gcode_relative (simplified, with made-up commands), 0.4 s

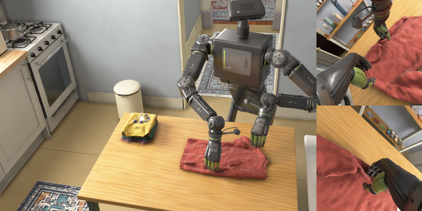R 553 97 32, -20 -6 -98, 94 27 -20, 29, tips 15 25 125, 21 69 126, 4 69 126, -12 70 122, -27 72 110. L 387 230 103, -1 -1 -100, -100 -1 1, 30, tips 15 -24 125, 21 -69 125, 4 -69 125, -13 -70 121, -27 -72 109. Base. Camera 1804 674 1352, -67 -48 -56, -53 84 -9

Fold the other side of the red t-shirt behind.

T1 G91 G1 X-12.2 Y-3.0 Z-0.5 A0.0 B0.0 C0.0 S29.9
